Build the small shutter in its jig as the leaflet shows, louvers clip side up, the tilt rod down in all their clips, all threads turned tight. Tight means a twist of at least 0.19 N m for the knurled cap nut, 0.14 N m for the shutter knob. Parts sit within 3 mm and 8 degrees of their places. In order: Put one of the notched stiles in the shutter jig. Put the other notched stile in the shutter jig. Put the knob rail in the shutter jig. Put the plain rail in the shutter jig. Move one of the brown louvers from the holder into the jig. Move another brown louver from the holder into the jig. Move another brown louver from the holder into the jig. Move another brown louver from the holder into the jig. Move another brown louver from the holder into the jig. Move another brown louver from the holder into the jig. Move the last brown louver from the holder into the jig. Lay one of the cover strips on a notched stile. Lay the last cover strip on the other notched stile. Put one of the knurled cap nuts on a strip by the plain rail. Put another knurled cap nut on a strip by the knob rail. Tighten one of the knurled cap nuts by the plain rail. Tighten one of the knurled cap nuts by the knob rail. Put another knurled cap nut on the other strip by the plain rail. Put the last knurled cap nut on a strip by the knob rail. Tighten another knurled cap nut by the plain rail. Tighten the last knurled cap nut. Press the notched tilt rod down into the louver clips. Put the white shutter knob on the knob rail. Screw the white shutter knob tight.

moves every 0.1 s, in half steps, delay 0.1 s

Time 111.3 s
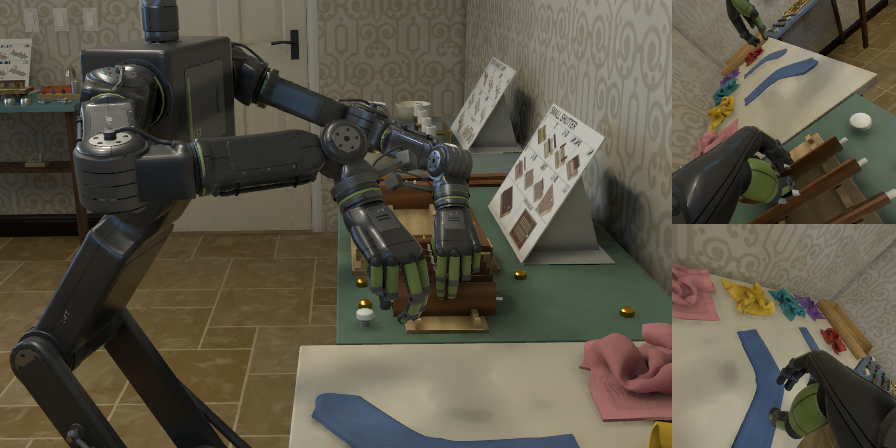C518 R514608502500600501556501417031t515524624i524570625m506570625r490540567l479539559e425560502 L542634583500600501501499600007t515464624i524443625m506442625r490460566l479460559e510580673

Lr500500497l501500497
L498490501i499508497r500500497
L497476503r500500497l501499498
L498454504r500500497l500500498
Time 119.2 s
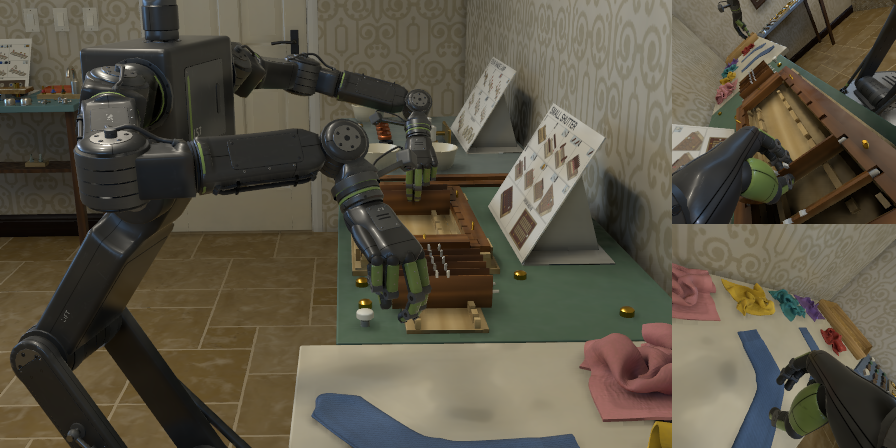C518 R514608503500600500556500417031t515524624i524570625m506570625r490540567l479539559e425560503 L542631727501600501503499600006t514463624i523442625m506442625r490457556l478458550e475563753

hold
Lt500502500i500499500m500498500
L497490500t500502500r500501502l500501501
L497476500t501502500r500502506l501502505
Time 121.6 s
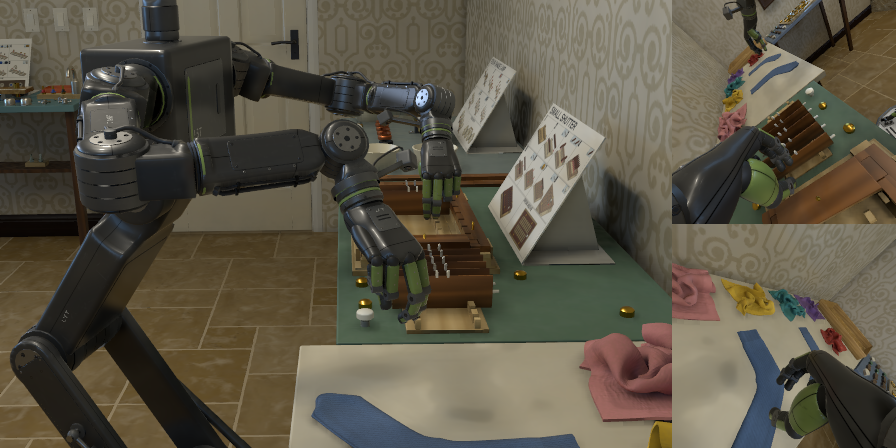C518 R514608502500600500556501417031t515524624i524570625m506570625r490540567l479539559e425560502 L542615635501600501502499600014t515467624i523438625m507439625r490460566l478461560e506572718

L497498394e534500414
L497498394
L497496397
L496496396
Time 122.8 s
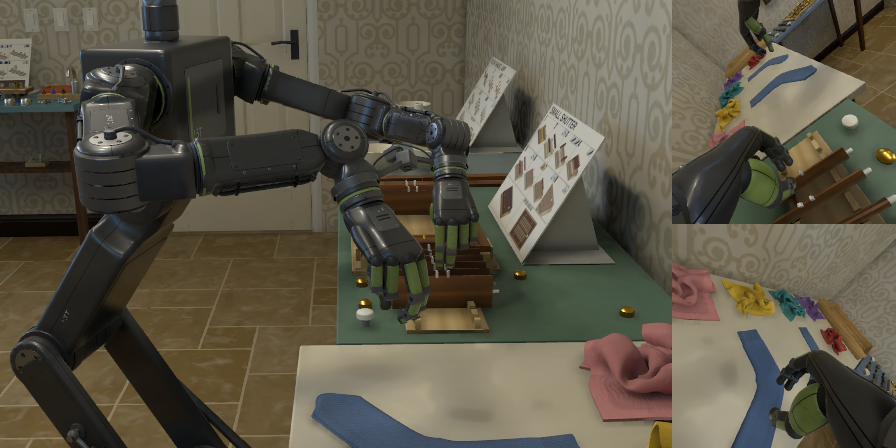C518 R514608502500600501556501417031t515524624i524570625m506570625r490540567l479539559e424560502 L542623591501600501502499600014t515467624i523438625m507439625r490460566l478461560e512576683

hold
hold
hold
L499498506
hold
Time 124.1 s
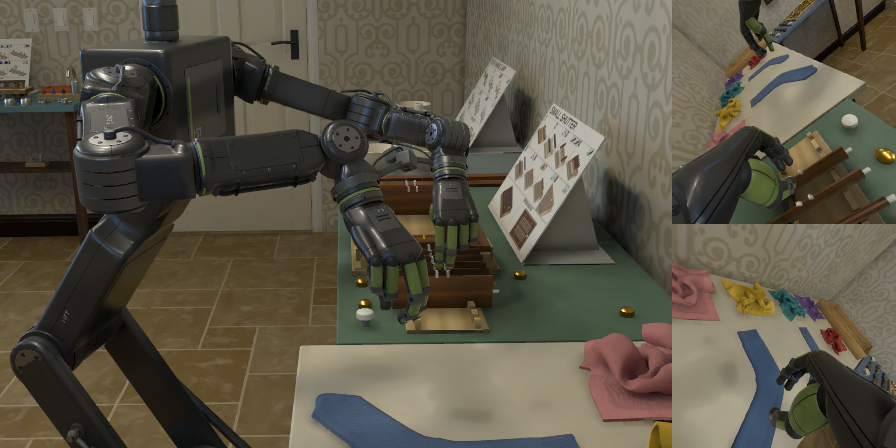C518 R514608502500600501556501417031t515524624i524570625m506570625r490540567l479539559e424560502 L542624592500600500501500600014t515467624i523438625m507439625r490460566l478461560e512577684

L498522501
L498524501e498506494
L498524504
L498524504
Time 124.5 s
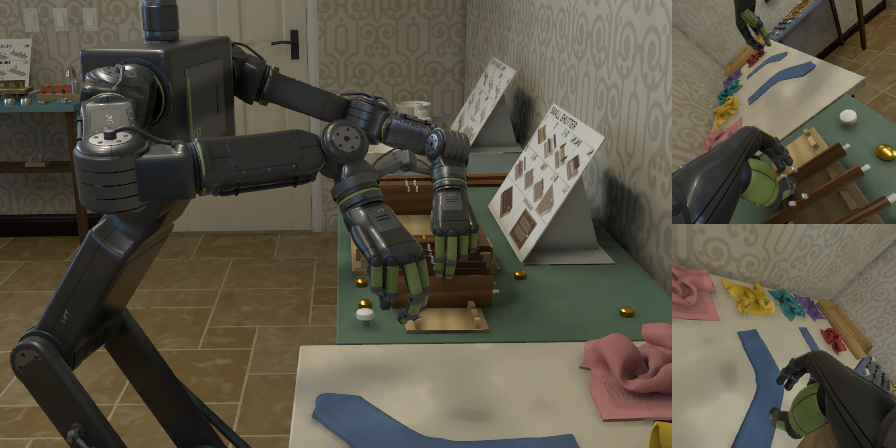C518 R514608502500600501556501417031t515524624i524570625m506570625r490540567l479539559e424560502 L542628592500600500501500600014t515467624i523438625m507439625r490460566l478461560e511578683

L498524504
L498516501
L498508501
L498502501
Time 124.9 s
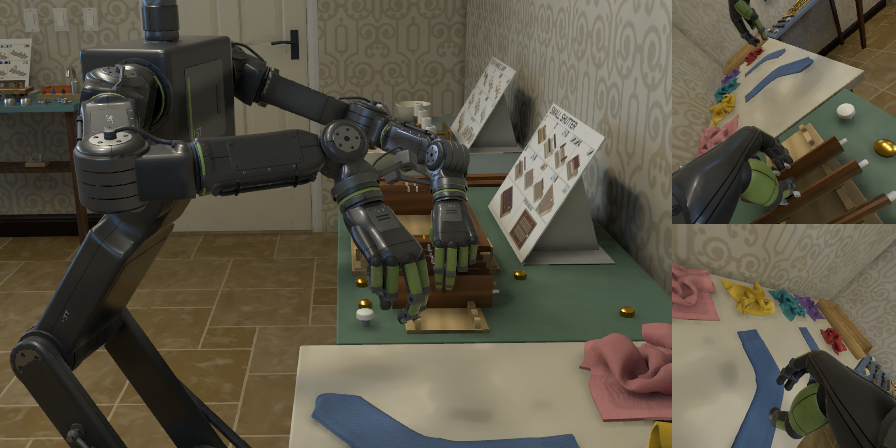C518 R514608502500600501556501417031t515524624i524570625m506570625r490540567l479539559e424560502 L542633592500600500501500600014t515467624i523438625m507439625r490460566l478461560e511580683

hold
hold
Lt500496500i500504500m500505500
hold
Lm500505500
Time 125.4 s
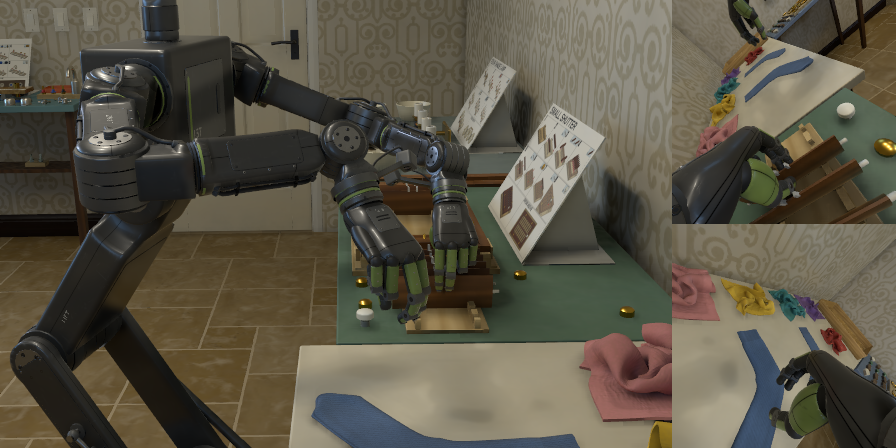C518 R514608502500600501556501417031t515524624i524570625m506570625r490540567l479539559e424560502 L542633592500600500501500600009t515465624i523441625m507442626r490460566l478461560e510581682

Lt500497500i500504500m500506499
Lt500502500m500501499
Li500504500
hold
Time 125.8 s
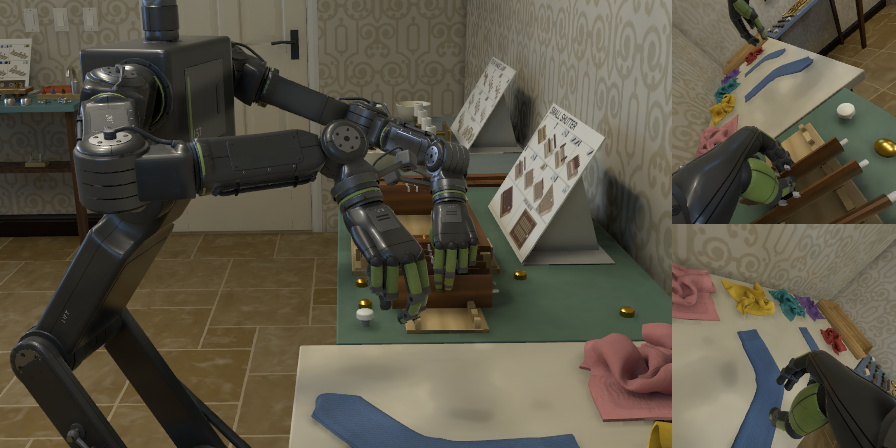C518 R514608502500600501556501417031t515524624i524570625m506570625r490540567l479539559e424560502 L542633592500600500501500600008t515467624i523444625m507444625r490460566l478461560e510581682

Lt501491498i500501499m499504499r500500499l501500499
Lt501484496i499503498m499507498r500500497l501500497
Lt502481494i499506497m499509497
Li498508497m499509496r500500497l501500497
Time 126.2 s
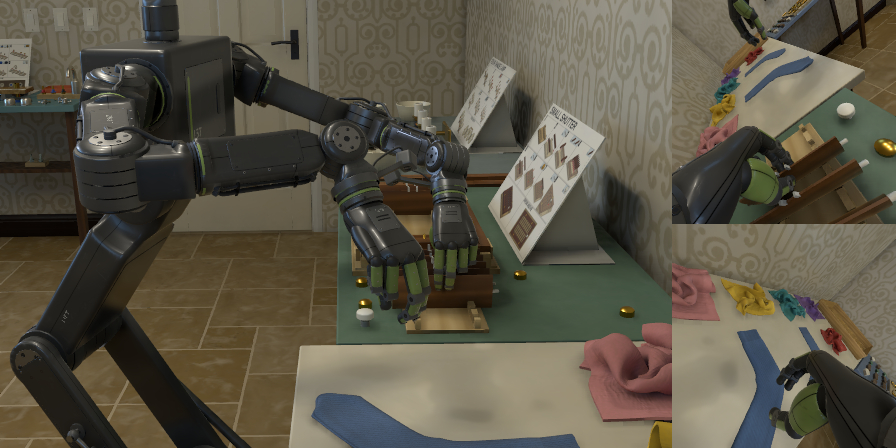C518 R514608502500600501556501417031t515524624i524570625m506570625r490540567l479539559e424560502 L542633592500600500501500600004t515463624i524444625m506444625r490460564l479461557e510581682

L498484504r500500497l501500497
L500468503r500500497
L500442503r500500497l500500498
L498422504t501484494r500500497l500500498
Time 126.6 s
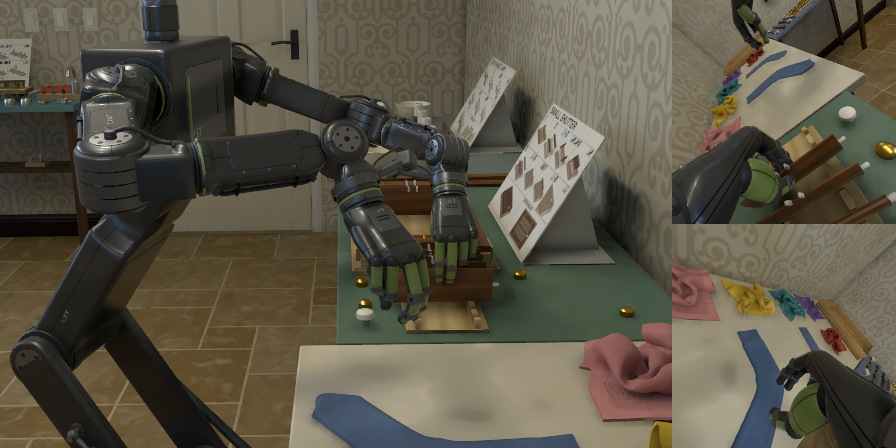C518 R514608502500600501556501417031t515524624i524570625m506570625r490540567l479539559e424560502 L542627592500600500501500600004t515464624i523444625m506445625r490460560l479461554e512578683

L498408514
L498408530r500499498l500499498e514454524
L498436561e507468553
L499468591e497488577
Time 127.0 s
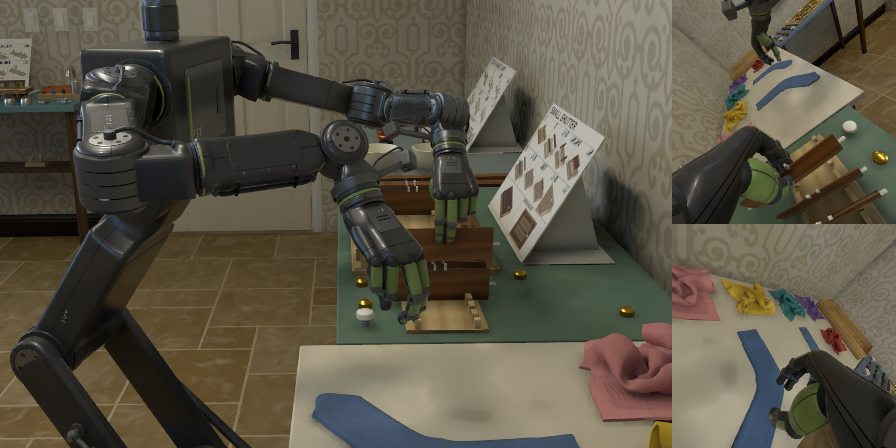C518 R514608502500600501556501417031t515524624i524570625m506570625r490540567l479539559e424560502 L542610596501600500501500600004t515463624i523444625m506445625r490460558l479460552e514571687

L501490607500500503500m500509495r499499499l500499499e488500587
L501496610
L500498608
L498500607501502502500r500498499l500499499
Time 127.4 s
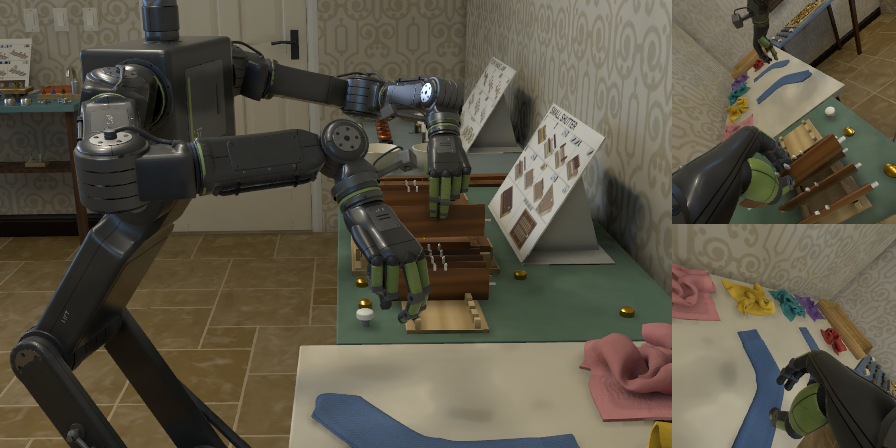C518 R514608502500600501556501417031t515524624i524570625m506570625r490540567l479539559e424560502 L542608619500600500501500600004t515463624i523444625m506445625r490459557l478459551e511570707

L498500607
L500500608
L498498607
L500498605501500502500e460484565
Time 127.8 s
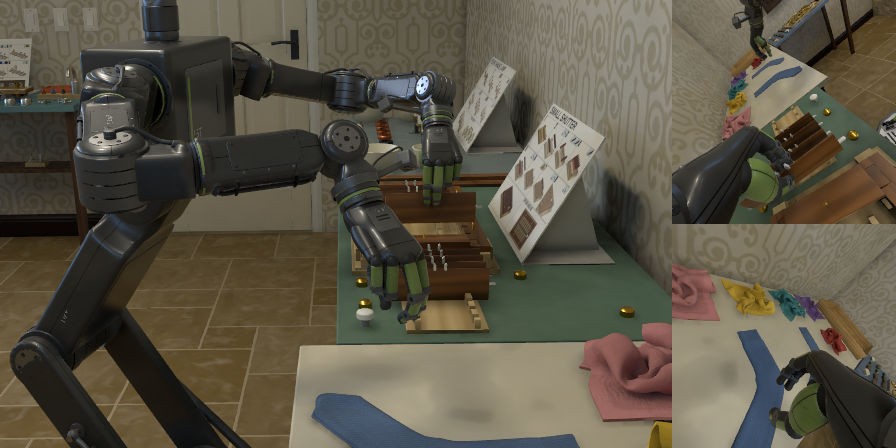C518 R514608502500600501556501417031t515524624i524570625m506570625r490540567l479539559e424560502 L542608646500600500502500600004t515463624i523444625m506445625r490457556l478458550e501569729

L500498605e458478562
L500498608500500503500
L500498608
L501500607
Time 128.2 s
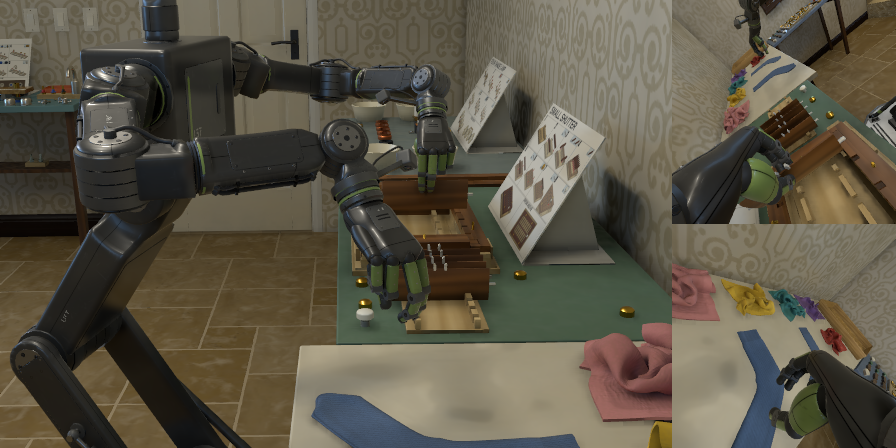C518 R514608502500600501556501417031t515524624i524570625m506570625r490540567l479539559e424560502 L542608666499600500502500600004t515463624i523444625m506445625r490457556l478458550e493566739

L500498605501500502500t500485494
L499498604
L499498604
L500500605
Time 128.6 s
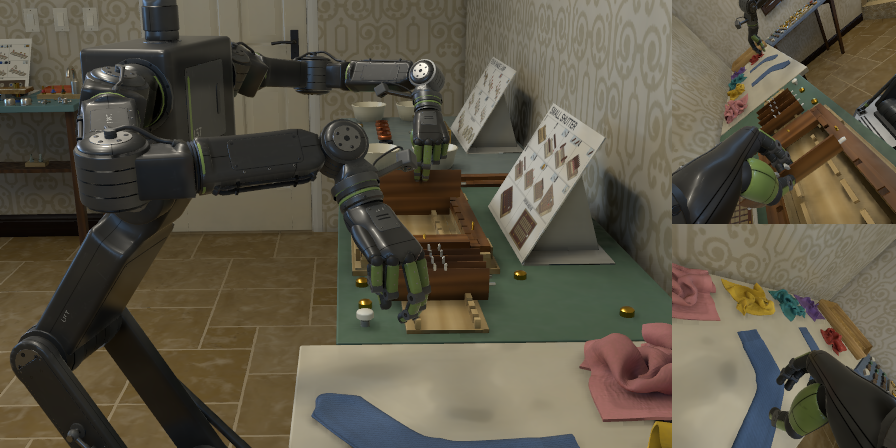C518 R514608502500600500556501417031t515524624i524570625m506570625r490540567l479539559e425560503 L542608692498600500502500600004t515464624i523445625m506446625r490457556l478458550e481561750

L498504607501500502500
L498512599
L498534571
L499552540
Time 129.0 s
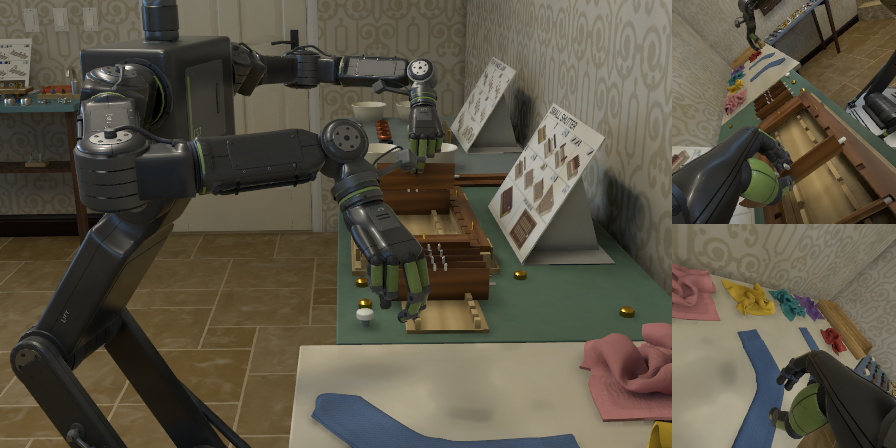C518 R514608503500600500556500417031t515524624i524570625m506570625r490540567l479539559e425560503 L542612713497600500502500600004t515464624i523445625m506446625r490457556l478458550e475559754

L500548516
L498532501
L496514498
hold
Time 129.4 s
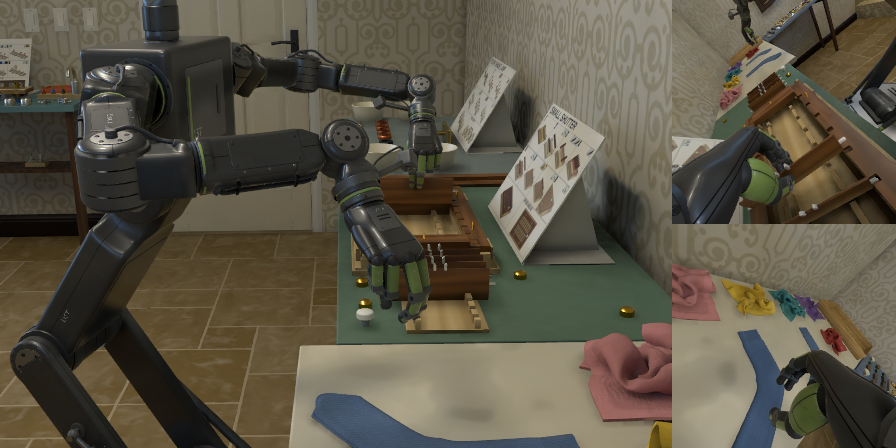C518 R514608503500600500556501417031t515524624i524570625m506570625r490540567l479539559e425560503 L542621715497600501502499600004t515464624i523445625m506446625r490457556l478458550e476561753

hold
hold
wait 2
L497498497
L499498496
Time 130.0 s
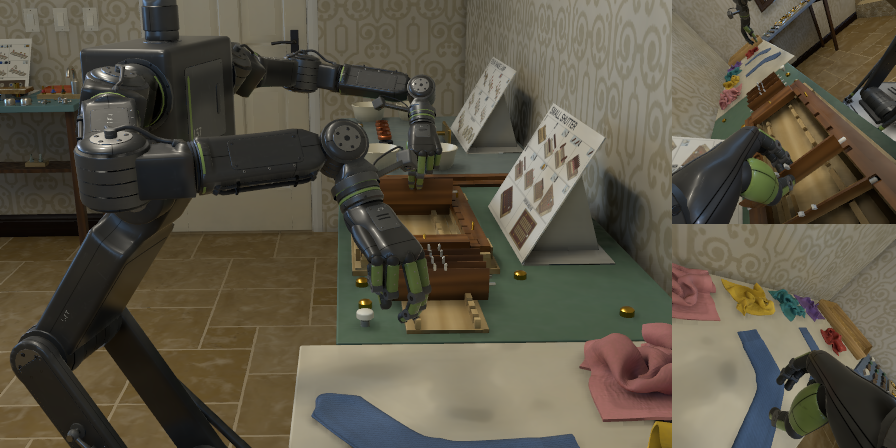C518 R514608502500600500556501417031t515524624i524570625m506570625r490540567l479539559e425560503 L542620715497600501502499600004t515464624i523445625m506446625r490457556l478458550e476561753

hold
L499496498
hold
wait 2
Lt499485495i499507498m499510495
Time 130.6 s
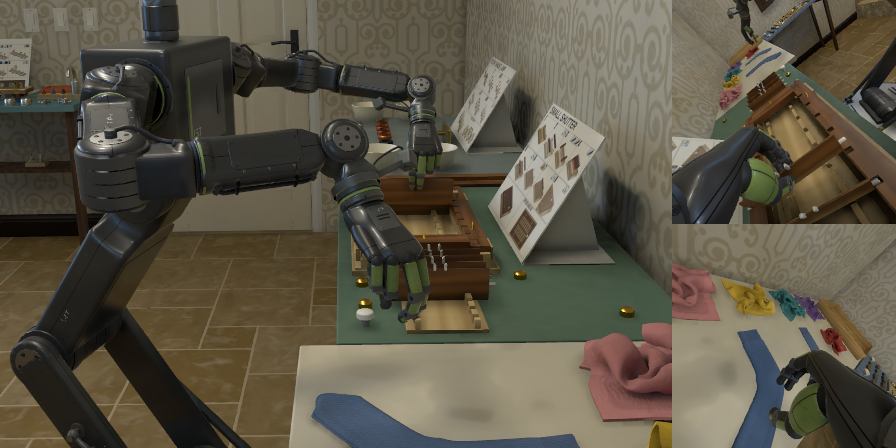C518 R514608503500600500556501417031t515524624i524570625m506570625r490540567l479539559e425560503 L542620714497600501502499600004t515464624i523445625m506446625r490457556l478458550e476561753

hold
hold
hold
hold
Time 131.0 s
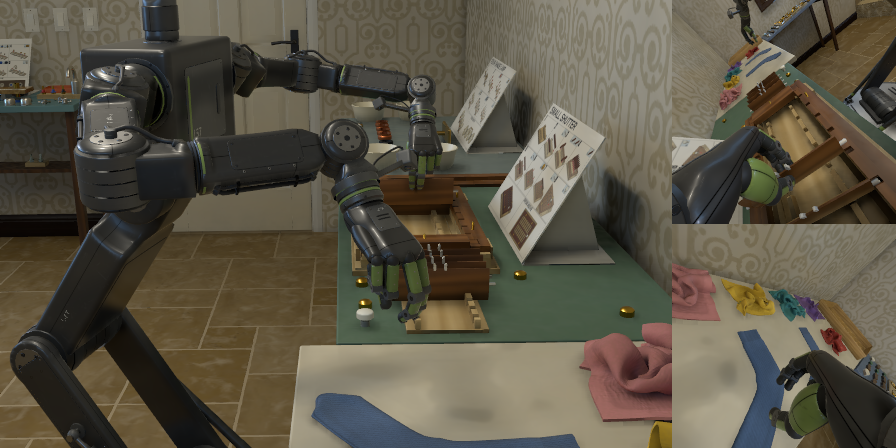C518 R514608503500600500556501417031t515524624i524570625m506570625r490540567l479539559e425560503 L542620714497600501502499600004t514464624i523445625m506446625r490457556l478458550e476561753

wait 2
L496502498500504503500
L496504495499506506500
L497504497499504506500
L497504500
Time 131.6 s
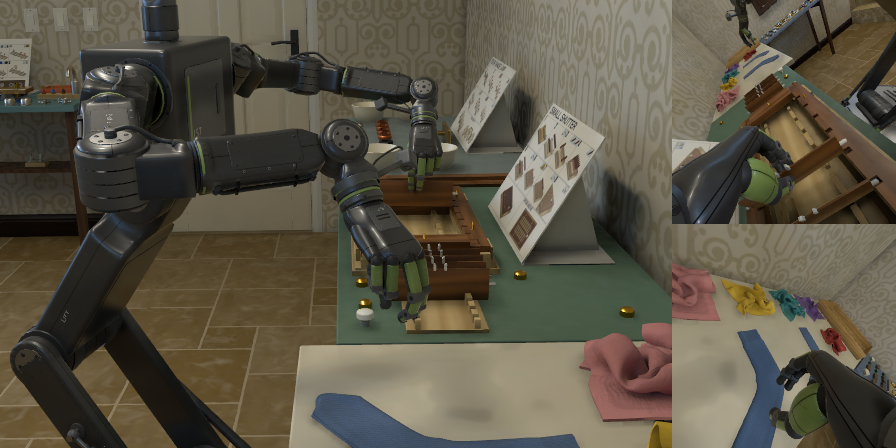C518 R514608502500600500556501417031t515524624i524570625m506570625r490540567l479539559e425560503 L542622714494600501504500600004t514464624i523445625m506446625r490457556l478458550e478563752

L497506500e506496498
L497508500
L500506500
L502504499
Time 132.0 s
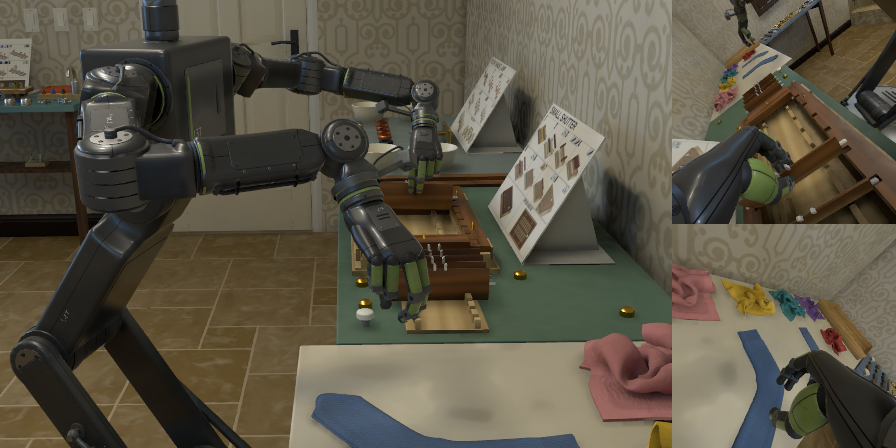C518 R514608503500600500556500417031t515524624i524570625m506570625r490540567l479539559e425560503 L542623714494600501505500600004t514464624i523445625m506446625r490457556l478458550e478562752

L502504499
L500506500
L496506501
L493502501
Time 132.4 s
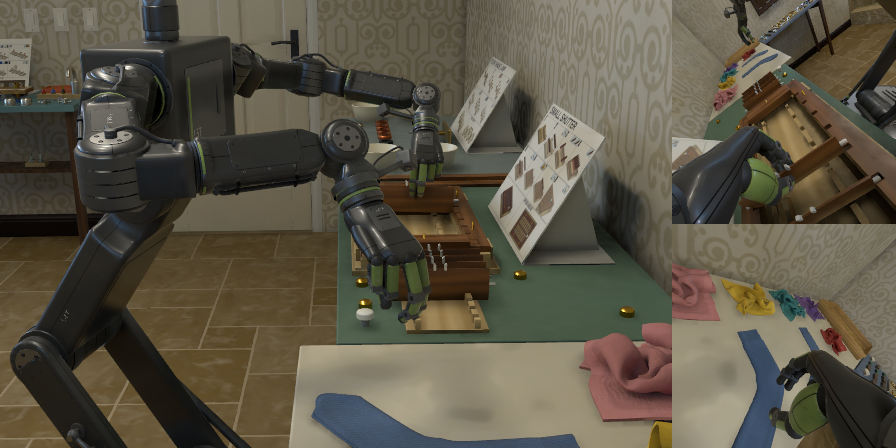C518 R514608502500600500556501417031t515524624i524570625m506570625r490540567l479539559e425560503 L542625714494600501505500600004t514464624i523445625m506446625r490457556l478458550e479563751

L494502499
L497506500
L500506500
L502502499
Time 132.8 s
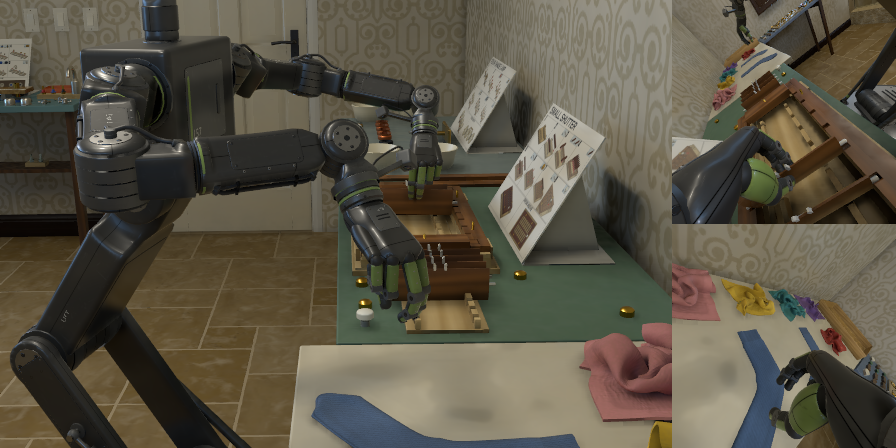C518 R514608503500600500556500417031t515524624i524570625m506570625r490540567l479539559e425560503 L542626714494600501505500600004t514464624i523445625m506446625r490457556l478458550e478563751

L500504500
L497508500500500497500
L494510499501500494500
L493508501499500493500
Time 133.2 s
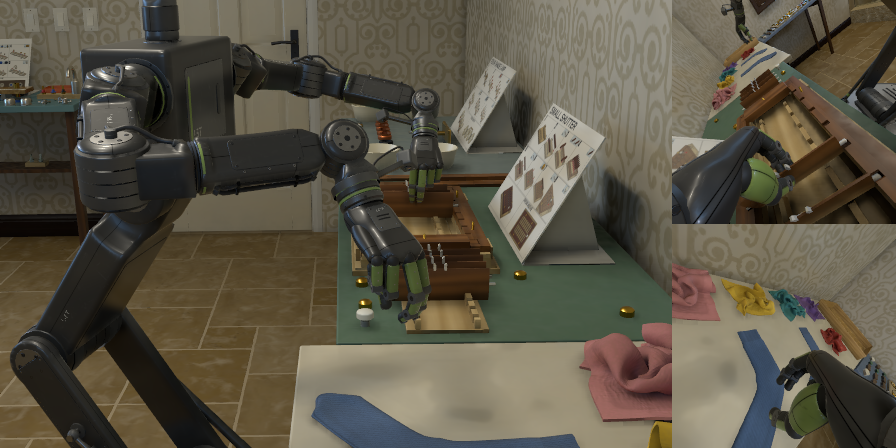C518 R514608502500600500556501417031t515524624i524570625m506570625r490540567l479539559e425560503 L542628714495600501505500600004t514464624i523445625m506446625r490457556l478458550e479564751

L494508499
L497506500
L499504498
hold
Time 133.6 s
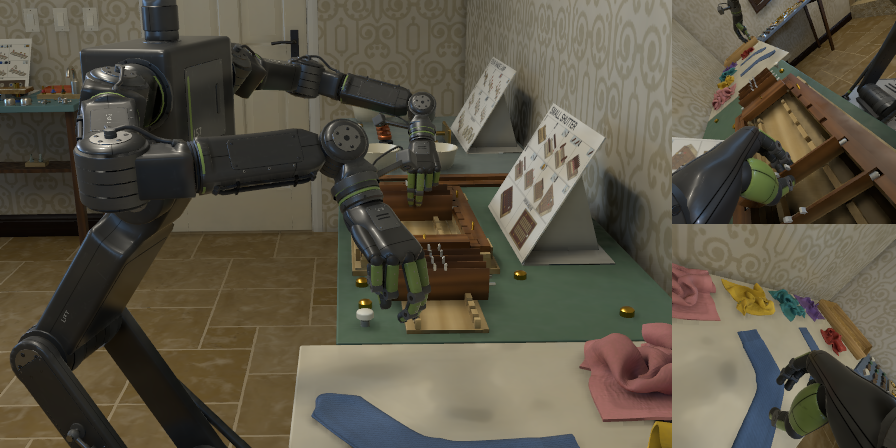C518 R514608502500600500556500417031t515524624i524570625m506570625r490540567l479539559e425560503 L542631714498600500505500600004t514464624i523445625m506446625r490457556l478458550e477564752

L497498500
hold
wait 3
L496498501
hold
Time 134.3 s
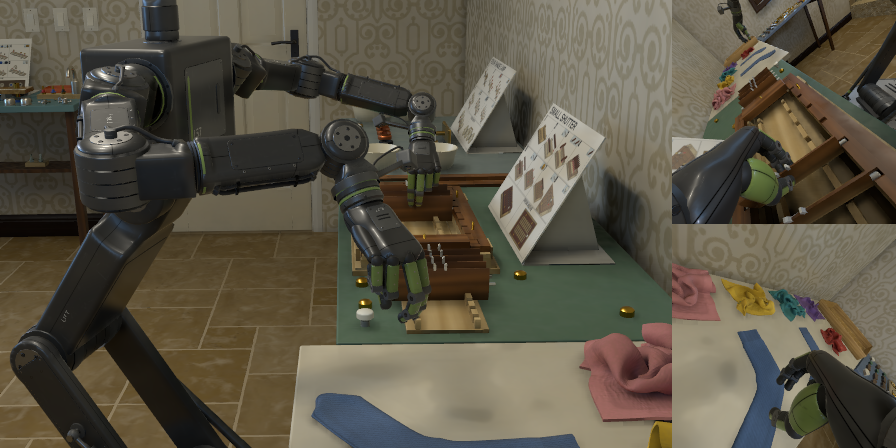C518 R514608502500600500556501417031t515524624i524570625m506570625r490540567l479539559e425560503 L541631714497600500505500600004t514464624i523445625m506446625r490457556l478458550e477564752

hold
hold
Lt500492498i500503499m500505498
Lt501500500i500501500m500501500
Lt500502500i500498500m500498500
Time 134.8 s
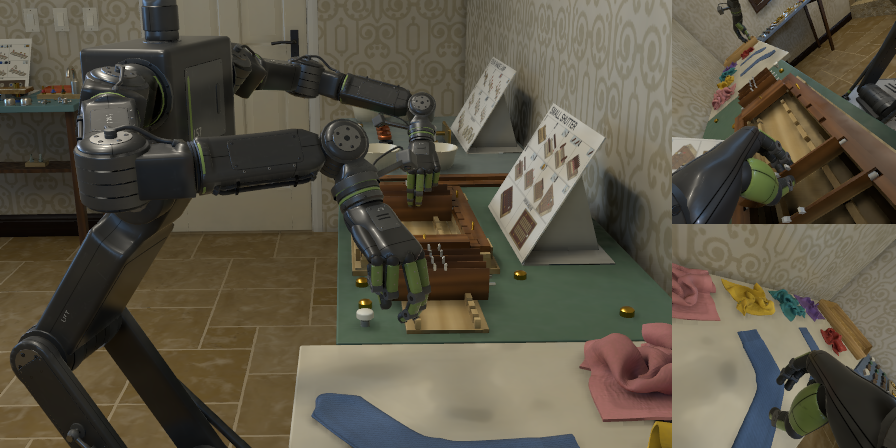C518 R514608502500600500556501417031t515524624i524570625m506570625r490540567l479539559e425560503 L541631714498600500505500600005t514465624i523445625m506446625r490457556l478458550e477564752

Lt500504500i500496500m500496500
Li500496500
Li500496500m500496500
Lt500499500i500497500m500497500r500502503l500501501
